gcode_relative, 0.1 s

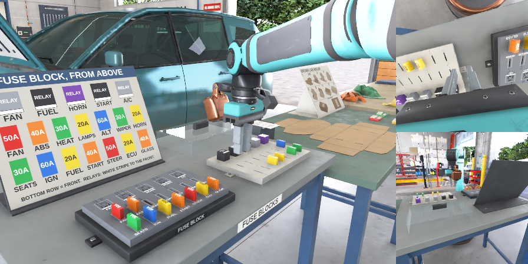R 426 -313 91, 1 1 -100, 19 98 1, 24. Camera 123 389 354, 51 -81 -28, -85 -53 1

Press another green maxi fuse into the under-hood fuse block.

G91 G1 X-7.4 Y-21.6 Z0.4
